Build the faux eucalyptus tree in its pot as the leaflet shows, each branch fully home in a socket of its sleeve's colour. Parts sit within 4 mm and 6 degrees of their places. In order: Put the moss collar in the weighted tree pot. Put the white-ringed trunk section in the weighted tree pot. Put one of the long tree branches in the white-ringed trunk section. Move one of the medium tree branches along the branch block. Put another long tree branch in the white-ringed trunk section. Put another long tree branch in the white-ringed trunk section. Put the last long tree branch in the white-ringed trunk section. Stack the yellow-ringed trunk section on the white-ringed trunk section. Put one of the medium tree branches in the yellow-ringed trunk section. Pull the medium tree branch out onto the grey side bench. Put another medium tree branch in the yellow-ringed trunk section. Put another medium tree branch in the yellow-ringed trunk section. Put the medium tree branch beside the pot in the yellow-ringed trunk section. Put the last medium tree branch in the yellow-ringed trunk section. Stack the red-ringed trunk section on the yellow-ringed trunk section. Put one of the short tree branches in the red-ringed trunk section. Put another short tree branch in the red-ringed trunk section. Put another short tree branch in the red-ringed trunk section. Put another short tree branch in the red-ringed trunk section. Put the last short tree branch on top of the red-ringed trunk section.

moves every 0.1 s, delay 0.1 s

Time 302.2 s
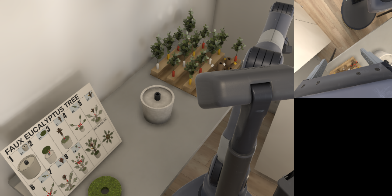C545 R610710492500600500415500447110e575645416

hold
R500497500
R500491500e500492500
R500484499e500483500
R500477499e500478500
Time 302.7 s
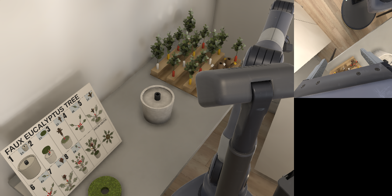C545 R611706492500600500415500447110e575642416

R500473500e500479500
R500476500e500480500
R500480500e500480500
R500481500e500479500
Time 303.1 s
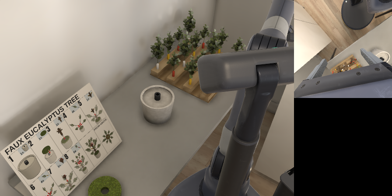C545 R611695492500600500415500447110e575633416

R499479500e500479500
R499479499e500479500
R500481499e500479500
R500486500e500480500
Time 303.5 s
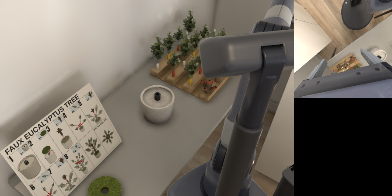C545 R610687492500600500415500447110e574623416

R500493500e500488500
hold
hold
hold
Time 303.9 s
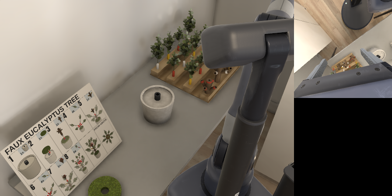C545 R610685492500600500415500447110e575620416

hold
R493504504500500500460
R484509510500500500460
R470517517500500500460
R458523522500500500465
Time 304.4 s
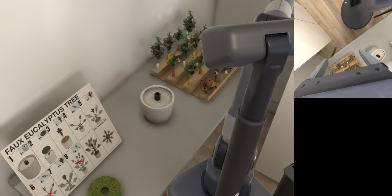C545 R607687494500600500415500447097e574621417

R450527523
R445528521
R443528517
R442528513
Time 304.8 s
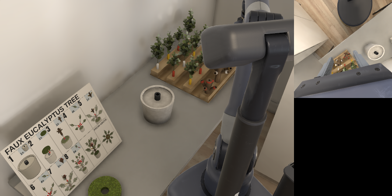C545 R584700505501600500415501447062e569623425

R441529509
R441528505
R440528500
R440528496
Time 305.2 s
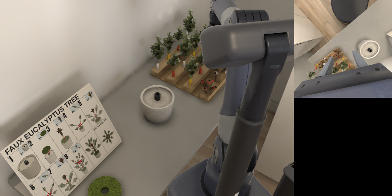C545 R561711509501600500415501448062e563624429

R441528491
R441528488
R443527483
R444527479
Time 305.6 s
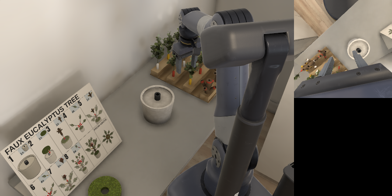C545 R532725505501600500415501447062e551627434

R445527475
R446527471
R449527467
R453526464
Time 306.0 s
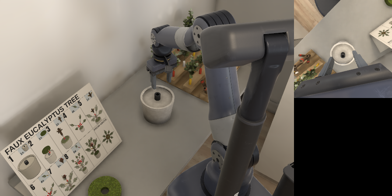C545 R511736496501600500415501447062e543629434

R455526461
R457525458500501501500
R461525455
R463526451
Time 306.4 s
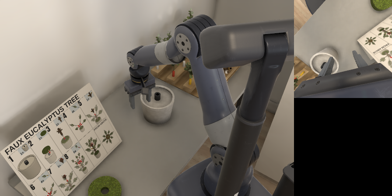C545 R488749477500600501414501448062e528633431

R468526449
R471525446
R475524444
R479524443
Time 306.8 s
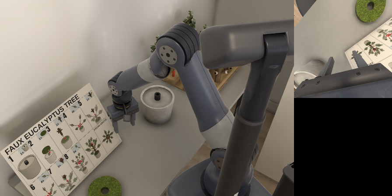C545 R475759457500600501414501448062e519635426

R484524441
R488523442
R493521446499500500500
R497517454
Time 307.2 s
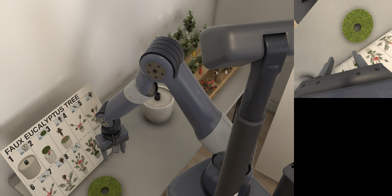C545 R467770432500600501414500448062e508639416

R499512465
R501507478
R501504488
R501502495
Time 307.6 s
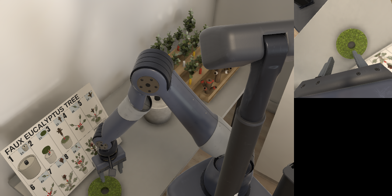C545 R466776416500600500414500448062e503642408

R501500499
hold
hold
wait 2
R501498500
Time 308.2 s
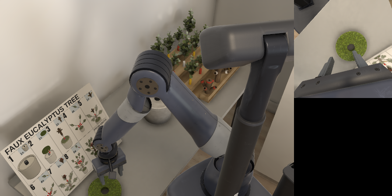C545 R466776415500600500414500448062e503642408

hold
hold
hold
R502504500
R502509500
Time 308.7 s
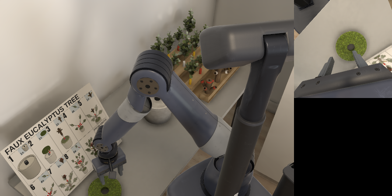C545 R466776415500600500414500448062e502642408

R501516500
R501521500
R502521500
R502519500
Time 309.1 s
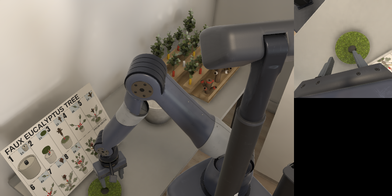C545 R466784415500600500414500448062e497648409

R501515500
R501512500
R501507500
R501503500
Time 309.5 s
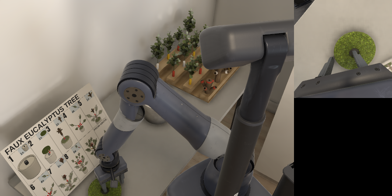C545 R466790415500600500414500448062e494652410

R501501500
R501500500501500500496
hold
R501499500500500500496
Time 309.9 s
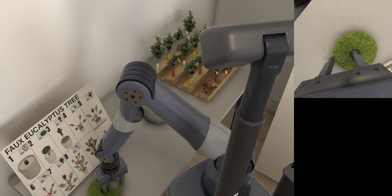C545 R466791415500600501414501448058e493653409

hold
R500499500500500500496
hold
R501500500500500500496
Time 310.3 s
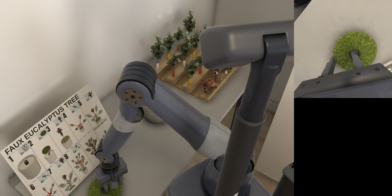C545 R466791415500600500414501448050e493653409

hold
R501500500500500501496
hold
R501499500500500500496
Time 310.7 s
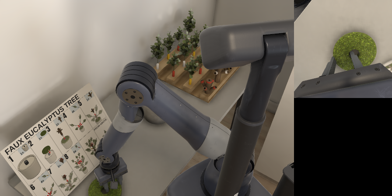C545 R466791415500600500414500448046e493652409

R501496500
R501490501
R502481503
R504472508
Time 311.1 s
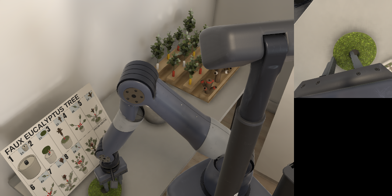C545 R466789415500600501414500448045e495651409

R509462521500500500506
R515456534
R522452540
R526453540
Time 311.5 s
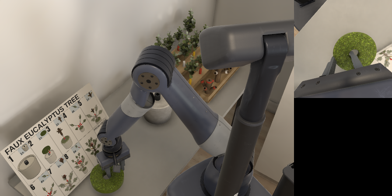C545 R471771426500600500414500448045e512636414

R529456535
R528462529
R524471521
R517480514
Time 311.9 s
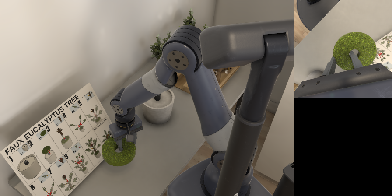C545 R483753440500600500414500448045e529627415

R510489507
R505495503
hold
hold
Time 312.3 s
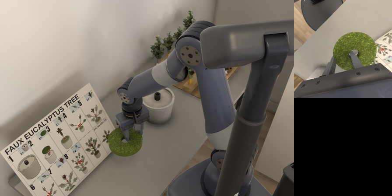C545 R487749443500600501414501448045e532625414

hold
B503495503
B507487508
R502499502 B512478514
B517470520
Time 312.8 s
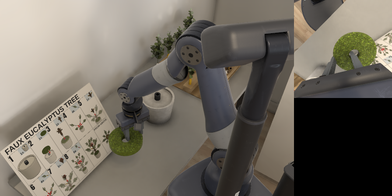C545 R488749445500600501415501447045e534625419

B522463525
B526456529
B530450533
B532447535
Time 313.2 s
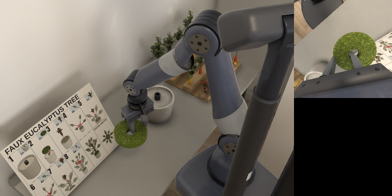C545 R492749456500600501420501440045e541625434

B534444538
B535442539
B535442539
B534443538
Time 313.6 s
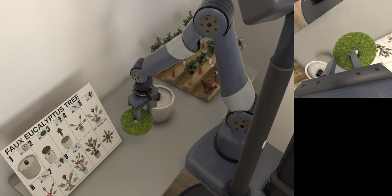C545 R497749472500600501427501432045e548625456

B532445536
B529450533
B526456530
B523462526
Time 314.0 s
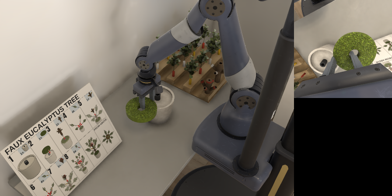C545 R500749487500600501435500424045e552625476

B518469520
B513477515
B508486509
hold
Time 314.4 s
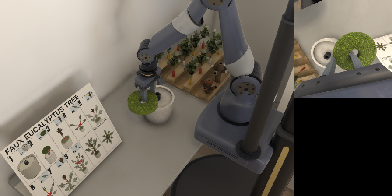C545 R501749496500600501439500421045e553625486

hold
hold
hold
R501500501
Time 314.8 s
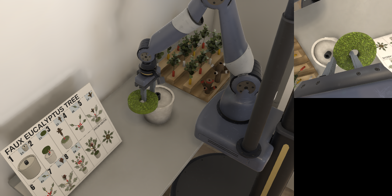C545 R500749496500600501439501421045e553625486

R504501504
R507502509
R513503518
R518505525
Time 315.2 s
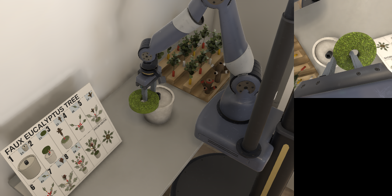C545 R503750499500600501439501420045e554625488

R521507528
R521507529
R520506526
R517505523
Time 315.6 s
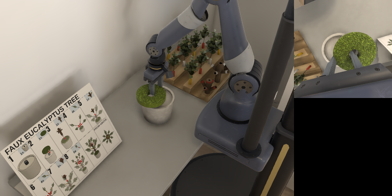C545 R510753509500600500439500420045e556625492

R512504516
R508502511
R505501506
hold
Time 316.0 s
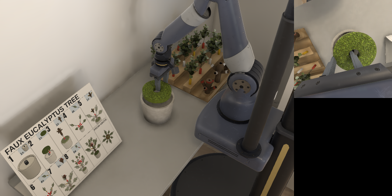C545 R516755517500600501439501421045e557625496

R501500501
hold
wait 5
R500500500
R500502500
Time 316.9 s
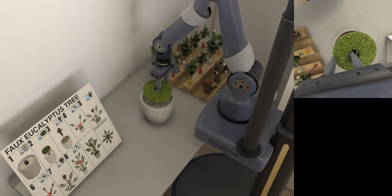C545 R516755517500600501439501421045e557625496

R501503500
R501503499
R501503499
R501503500
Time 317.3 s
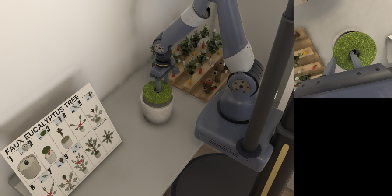C545 R516756517500600501439501421045e556626497

R501503501
R500503500
R500504500
R501504500
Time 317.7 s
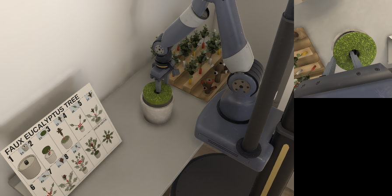C545 R516758517500600501439501421045e555626497

R501504500
R501499500
hold
hold
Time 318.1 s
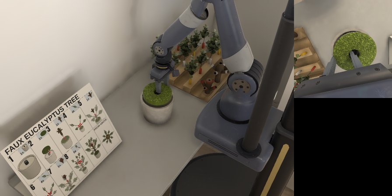C545 R516758517500600501439501421045e554627498

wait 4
R501498500
R501495500
R501494500
R500496500
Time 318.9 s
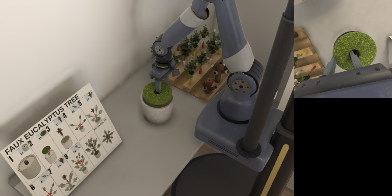C545 R516757517500600501439501421045e555626497

hold
hold
R500500500501500500500
R501501500
